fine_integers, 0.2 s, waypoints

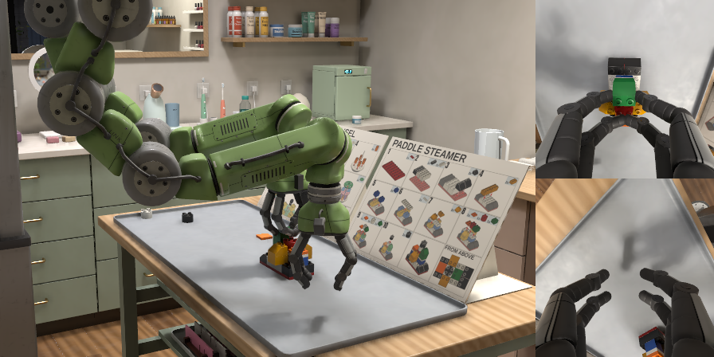R 418 -300 899, 0 0 -100, -79 62 0, 42, tips 18 -29 147, 18 29 146, -18 29 147, -18 -29 146. L 492 -50 914, 0 0 -100, 100 2 0, 25, tips 18 19 145, 18 -22 146, -18 -4 141, -18 6 141. Base. Camera -249 -1289 1348, 48 85 -21, 87 -49 0
41831,-30000,89879,-13705,28251,-47,4212,1802,-2890,14688,1842,2922,14643,-1842,2880,14669,-1842,-2865,14632,49224,-5021,91385,-22027,-22381,-45,2458,1848,1891,14547,1842,-2167,14568,-1842,-396,14054,-1842,580,14108,0,0,0

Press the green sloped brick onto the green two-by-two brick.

41909,-30017,89844,-13709,28257,-47,4204,1804,-2964,14687,1842,2906,14637,-1842,2857,14667,-1842,-2820,14586,49148,-4982,91101,-22061,-22358,35,1194,1848,1991,14547,1842,-2167,14668,-1842,-396,14154,-1842,580,14208,-1,-6,-1
